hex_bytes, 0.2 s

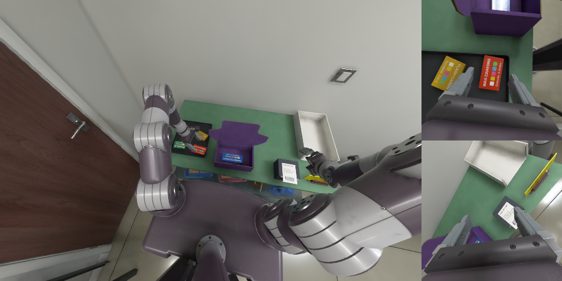R 444 579 251, 26 77 58, 57 36 -74, 94. L -92 794 453, 45 88 -15, -31 -1 -95, 77. Base. Camera 1707, 0 85 52, 100 0 0

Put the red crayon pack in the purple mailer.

8008008008008008000007DA7F48708008008002DF800800800
